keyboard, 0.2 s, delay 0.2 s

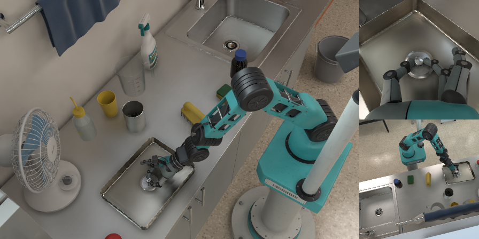R -149 1219 591, -75 63 -19, -25 0 97, 16, tips 0 -16 122, 19 66 121, 0 14 123, -19 70 120. Camera 1251, -3 82 57, 100 3 0

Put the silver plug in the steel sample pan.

> f1 x15
